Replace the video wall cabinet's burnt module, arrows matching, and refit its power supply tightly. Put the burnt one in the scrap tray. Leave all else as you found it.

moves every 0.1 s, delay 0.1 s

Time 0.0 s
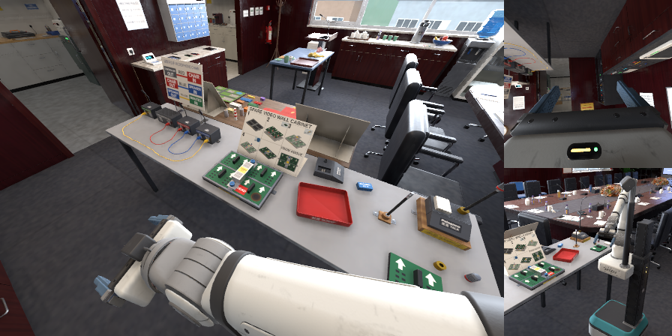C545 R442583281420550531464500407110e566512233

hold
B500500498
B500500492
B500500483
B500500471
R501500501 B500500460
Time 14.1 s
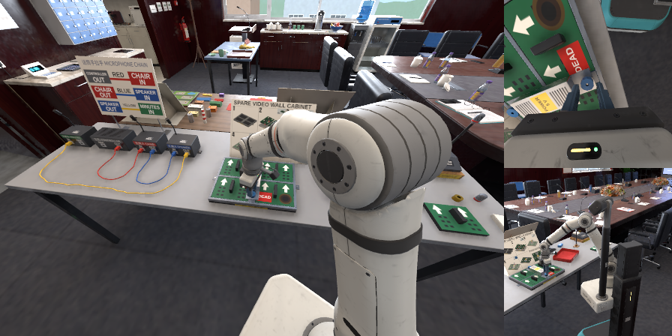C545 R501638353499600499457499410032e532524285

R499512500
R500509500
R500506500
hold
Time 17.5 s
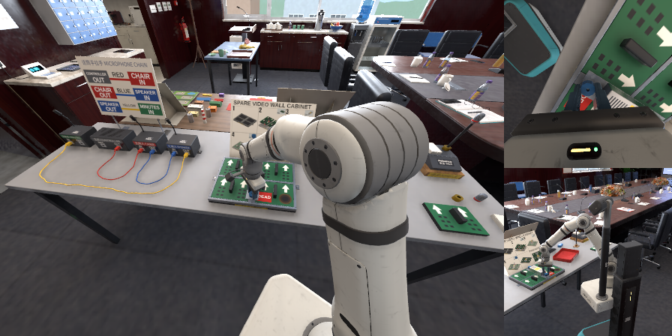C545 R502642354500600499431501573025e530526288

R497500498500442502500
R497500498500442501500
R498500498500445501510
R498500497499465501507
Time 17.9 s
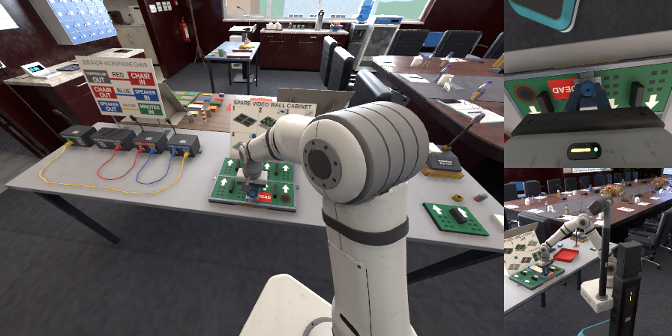C545 R501642354500600499400500505025e530526287

hold
R500500500500498501500
R500500501500504501500
R500500500500525500500
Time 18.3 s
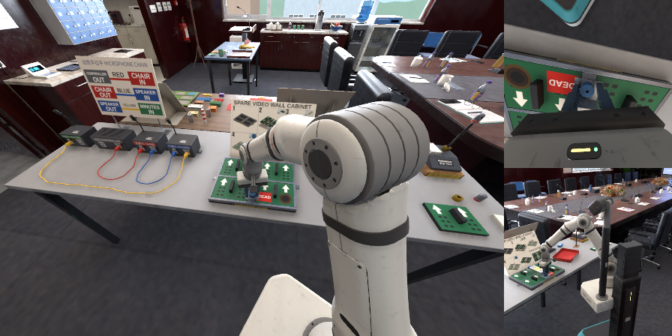C545 R501642353499600499401498487032e530526288

R500500500500547500500
R500499500500558500500
R500499500500560500500
R500500500500559500500
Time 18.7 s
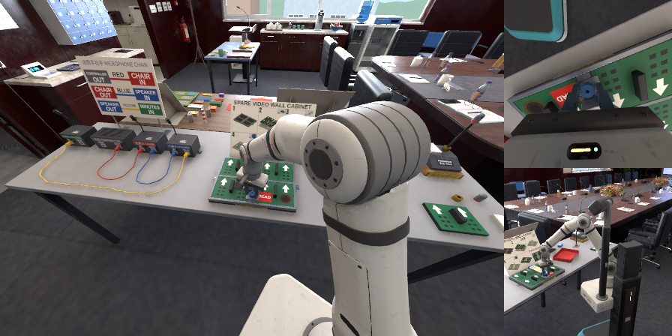C545 R501642353499600499421500561032e530526287

R500500500499559500500
R500500500499559500500
R500500500500559500500
R500500500500559499500
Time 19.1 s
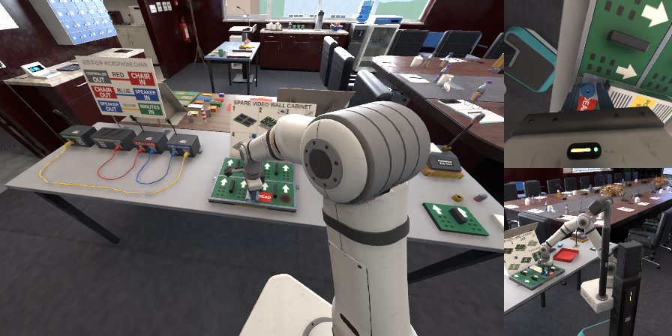C545 R501642353499600499498501600032e530526287

R500499500499559500500
R500500500499560500500
R500500500500560500500
R500500500500559500500
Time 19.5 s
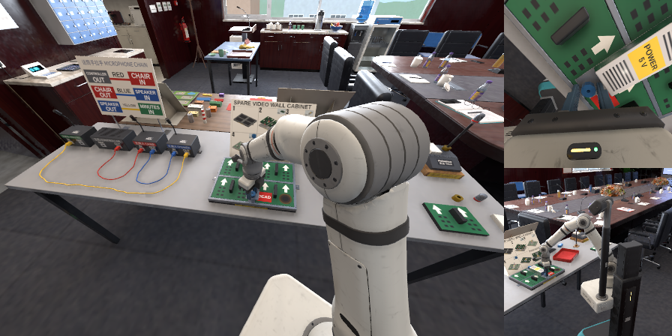C545 R501642354499600499569502572032e530526288

R500500499499559500500
R500500500499559500500
R500500500500559500500
R500500500500559500500
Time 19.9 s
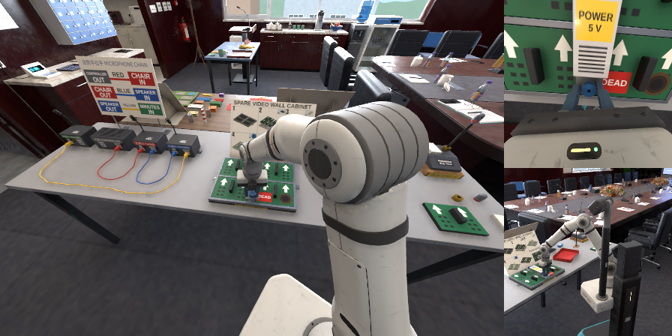C545 R501642353499600499598501481032e530526288

R500499500499560500500
R500500500499560500500
R500500500500559500500
R500500499500559499500
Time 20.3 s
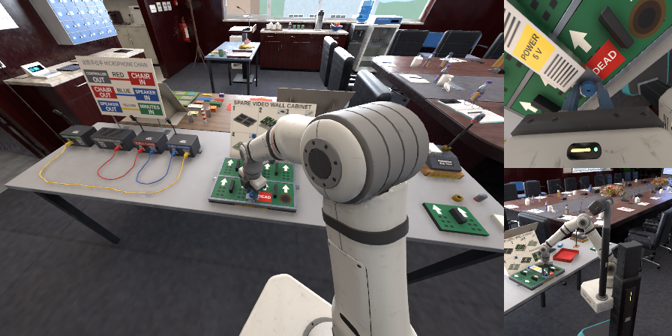C545 R501642353498600498556499417032e530526288

R500499500500559500500
R500500500500559500500
R500500500499559500500
R500500500499559500500
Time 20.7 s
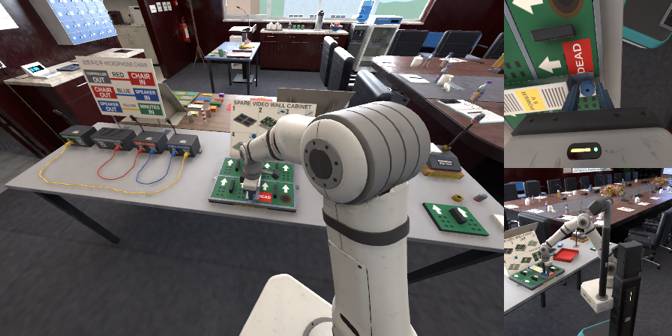C545 R501642353499600499471498404032e530526288

R500500500500556500468
R500500500500535500500
R500499500500512500500
hold
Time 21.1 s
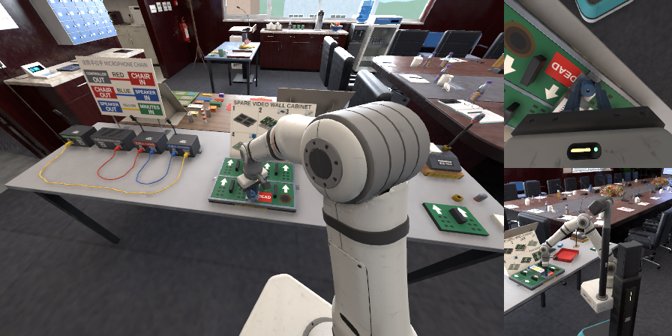C545 R501642354498600498419498441026e530526288

hold
hold
R499499499500475500500
R499499500501450500500
R499499500501441500500
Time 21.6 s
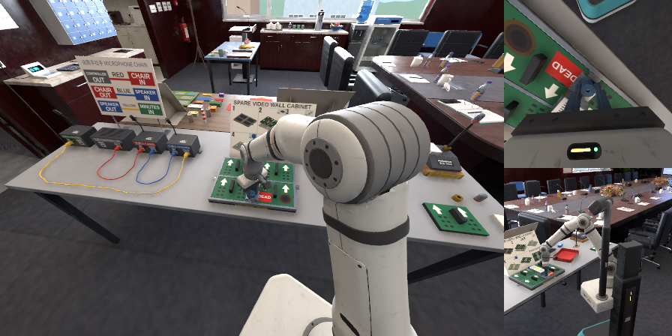C545 R501642354498600498428498431025e530526288

R499499500501440500500
R499499500501439500500
R499499500501440500500
R499499500501440501500
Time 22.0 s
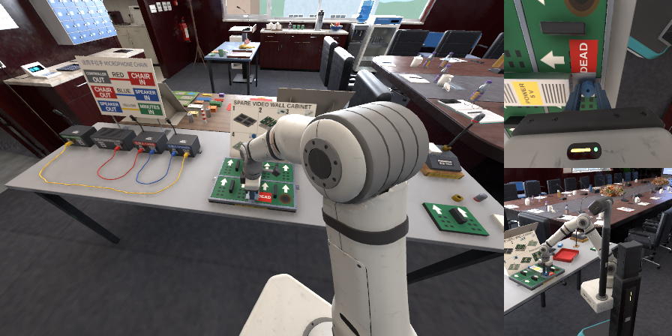C545 R501642353499600498509498400025e530526288

R499499500501440501500
R499499500501440501500
R499499500501440501500
R499499500501440501500
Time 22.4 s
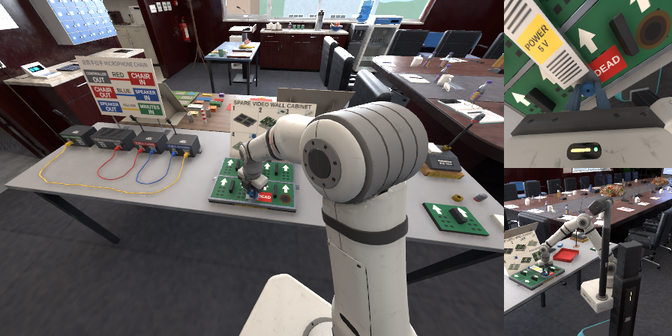C545 R501642353499600498589500454025e530526288

R499499500501441501500
R499499500500441501500
R499499500500440502500
R499499500500440502500
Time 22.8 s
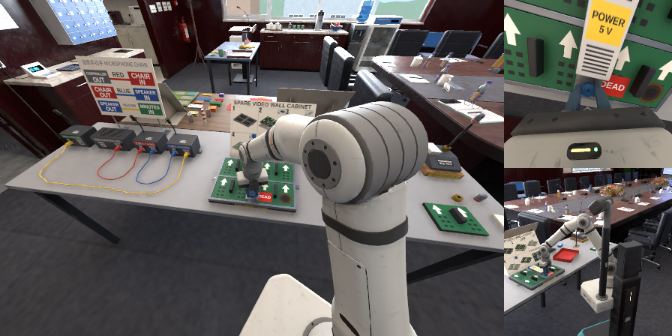C545 R501642353500600498591501541025e530526288

R499499500500441501500
R499499500500441501500
R499499500500441501500
R499499500500441501500
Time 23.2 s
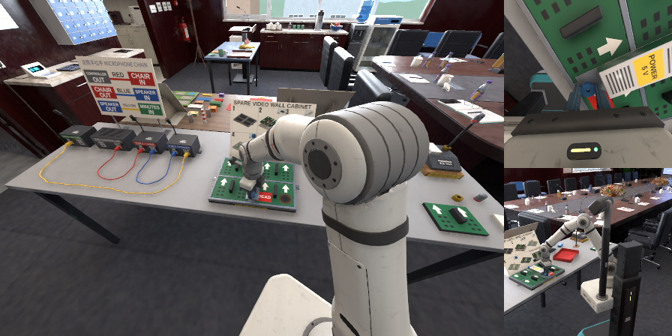C545 R501642353500600499536501593025e530526287

R499499500500441501500
R499499500499440501500
R499499500499440501500
R499499500499441501500
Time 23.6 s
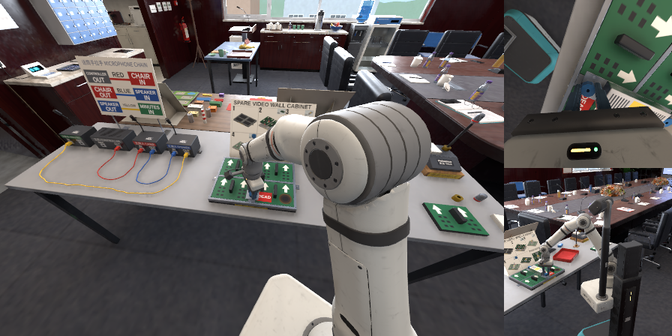C545 R501642354500600499441500580025e530526287

R499499500499441501500
R499499500499441501500
R499499499500445500510
R499499499500465500507
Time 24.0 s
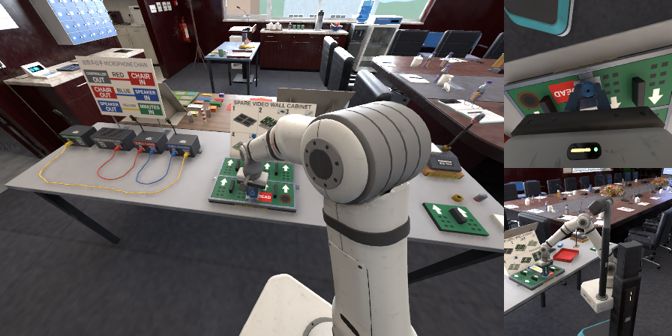C545 R501642354499600499400499505025e530526287

hold
R500500500
R500500500500504500500
R500500500500525500500
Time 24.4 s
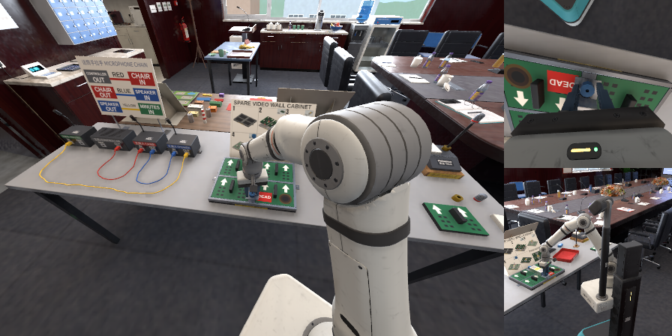C545 R501642354499600499401499485032e530526287

R500500500499547500500
R500500500499557500500
R500500500500559500500
R500500500500559500500
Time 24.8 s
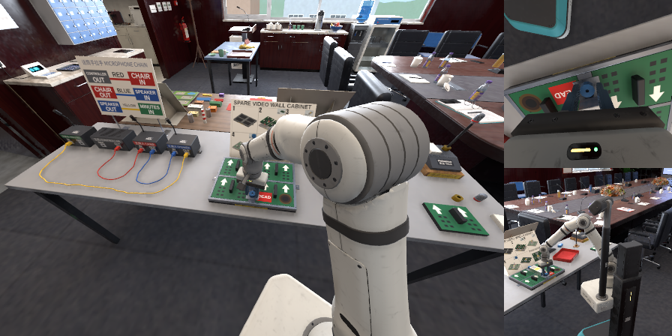C545 R501642354499600498409500542032e530526288

R501500500500559500500
R501500500500560500500
R500499499499560500500
R499499500499559500500
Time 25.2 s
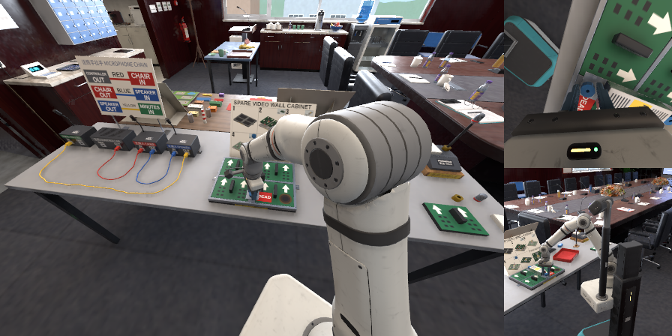C545 R501642354499600499476501597032e531526287

R500500501499559499500
R500500500500559499500
R500500499500559500500
R500500499500559500500
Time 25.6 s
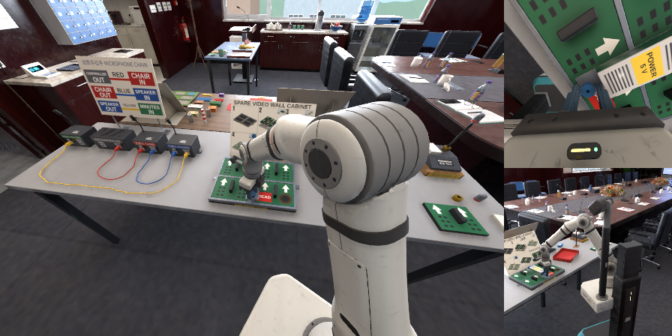C545 R501642354499600499560501580032e530526288

R500500500499560500500
R500500500499560500500
R500500500500559500500
R500500500500559500500
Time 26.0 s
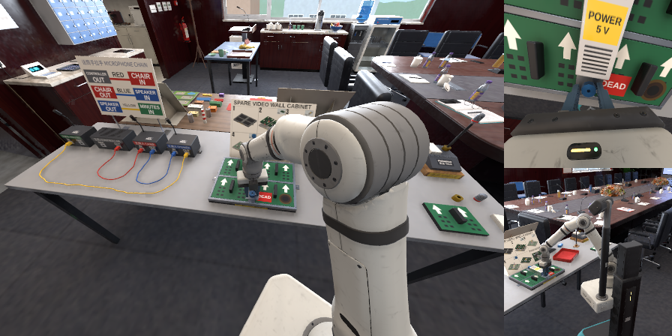C545 R501642354499600498600501492032e530526288

R500500500500559500500
R500500500500559500500
R500499500500559500500
R500499500499560500500
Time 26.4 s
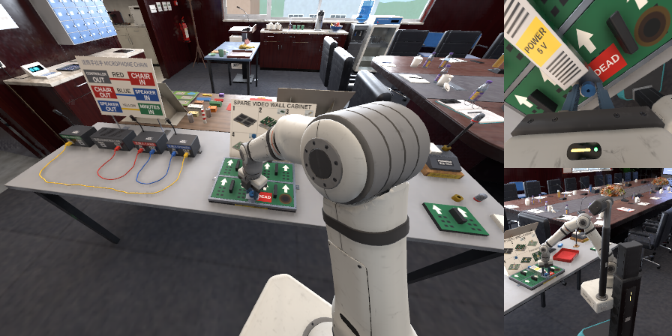C545 R501642354499600499565500424032e530526288

R500500500499560500500
R500500500500559500500
R500500500500559500500
R500500500500559500500
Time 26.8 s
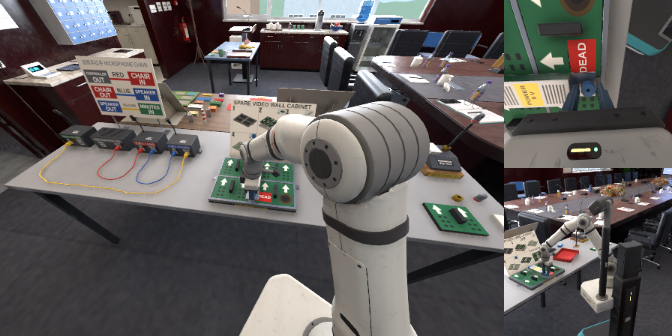C545 R501642354498600499471498404032e531526288

R500500500500555499468
R500499499500535500500
hold
hold
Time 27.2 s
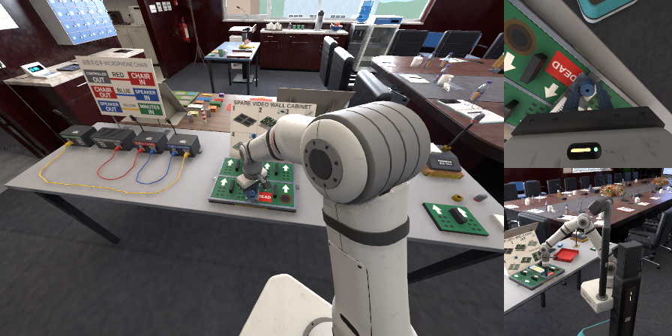C545 R501642354498600499419498441027e531526287

hold
hold
R500500499500475500500
R500500499500450500500
R500500500500441500500
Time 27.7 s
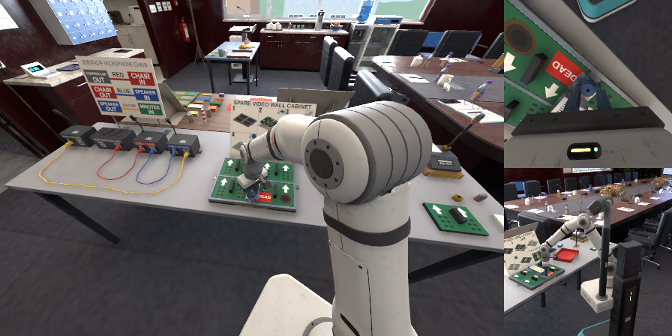C545 R501642354498600499436498423027e531526287

R500500500500440500500
R500500500500440500500
R500500500501440500500
R500500500501441500500
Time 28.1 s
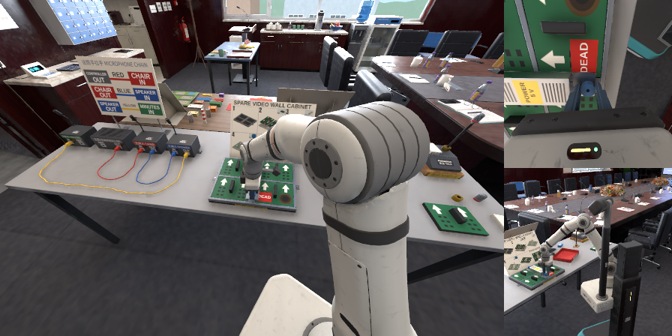C545 R501642354499600498520498402027e530526288

R500500500501441500500
R500500500501441501500
R500500501501440501500
R500500501501440501500
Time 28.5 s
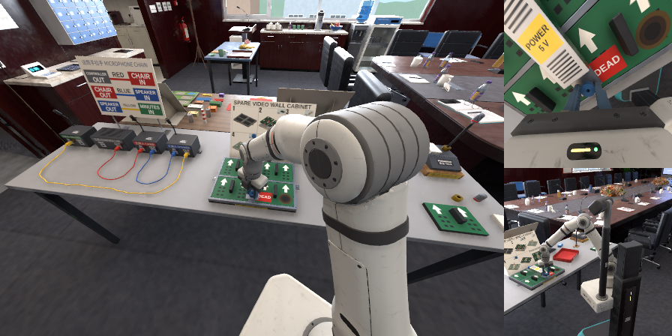C545 R501642353499600498589500454027e530526288

R500500501501441501500
R500500501501441501500
R499500501501441501500
R499500501500441501500
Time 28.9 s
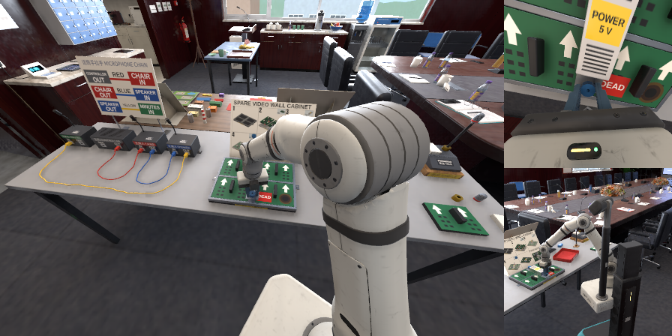C545 R501642353499600498595501530027e530526288

R499500501500441501500
R499500501500440501500
R499500501500440501500
R499500500500441501500
